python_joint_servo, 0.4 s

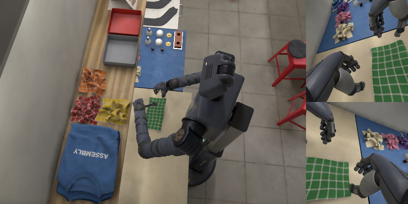R joints -8 29 -34 98 -2 -50 57, 378 -182 77, -9 15 -98, 98 -15 -11, 38, tips 15 20 124, 21 73 125, 4 73 125, -13 74 122, -27 76 110. L joints 32 14 -73 70 39 -39 10, 439 -32 77, -17 0 -99, -66 74 11, 37, tips 15 -21 124, 21 -73 125, 4 -73 125, -13 -74 121, -28 -75 109. Torso joints 930. Base. Camera 95 560 1784, 16 -36 -92, -90 -44 1
right.servo_j([-0.141, 0.503, -0.596, 1.714, -0.036, -0.867, 0.993])
right.gripper.move(0.038)
right.move_thumb(0.015, 0.020, 0.124)
right.move_index(0.021, 0.073, 0.125)
right.move_middle(0.004, 0.073, 0.125)
right.move_ring(-0.013, 0.074, 0.122)
right.move_little(-0.027, 0.076, 0.110)
left.servo_j([0.551, 0.250, -1.280, 1.219, 0.681, -0.686, 0.166])
left.gripper.move(0.037)
left.move_thumb(0.015, -0.021, 0.124)
left.move_index(0.021, -0.073, 0.125)
left.move_middle(0.004, -0.073, 0.125)
left.move_ring(-0.013, -0.074, 0.121)
left.move_little(-0.028, -0.075, 0.109)
torso.move(0.930)
base.move(0.000, 0.000, 0.000)

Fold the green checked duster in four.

right.servo_j([-0.273, 0.320, -0.545, 1.735, -0.370, -0.939, 1.232])
right.move_middle(0.004, 0.074, 0.125)
left.servo_j([0.613, 0.258, -1.372, 1.154, 1.014, -0.601, -0.225])
